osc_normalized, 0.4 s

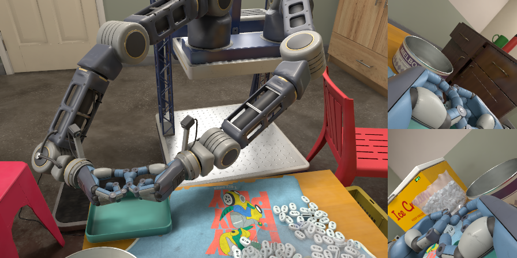R 724 -433 100, 18 98 0, 98 -18 0, 9, tips 13 23 91, 15 53 92, 5 38 53, -9 36 46. L 726 -442 109, -23 -97 -3, -97 23 10, 0, tips 16 -34 90, 16 -41 91, 6 -38 53, -8 -37 47. Camera 1205 -410 520, -83 18 -53, 22 98 -1

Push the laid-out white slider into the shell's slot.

[0.000, 0.000, 0.000, 0.000, 0.000, 0.000, 1.00, 0.001, -0.020, 0.015, -0.006, 0.018, 0.019, 0.000, 0.000, 0.000, 0.000, 0.000, 0.000, 0.001, -0.002, 0.037, 0.000, 0.000, 0.000, 0.99, 0.000, 0.016, 0.014, 0.000, -0.018, 0.014, 0.000, 0.000, 0.000, 0.000, 0.000, 0.000]
